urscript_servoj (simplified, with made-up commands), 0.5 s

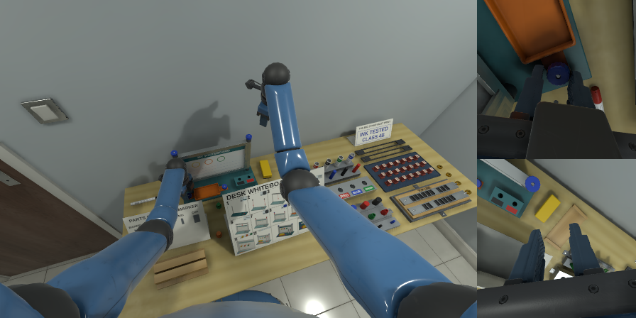R joints -11 50 75 -3 -108 128, 718 -107 395, 29 0 -96, 84 -48 26, 33. L joints 4 27 52 0 -80 -110, 584 248 40, 0 0 -100, -96 28 0, 33. Torso joints 749. Base. Head 0 52. Camera 106 0 918, 62 0 -78, 0 -100 0
right: servoj([-0.1858, 0.8703, 1.3111, -0.0530, -1.8868, 2.2294])
right: rq_move(167)
left: servoj([0.0634, 0.4781, 0.9097, 0.0002, -1.3881, -1.9198])
left: rq_move(166)
set_torso([0.749])
set_base([0.000, 0.000, 0.0000])
set_head([-0.0015, 0.9000])

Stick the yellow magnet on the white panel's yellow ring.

left: servoj([0.0617, 0.4500, 0.9527, 0.0004, -1.4016, -0.9328])
set_base([0.000, 0.000, -0.0001])
set_head([-0.0004, 0.9016])
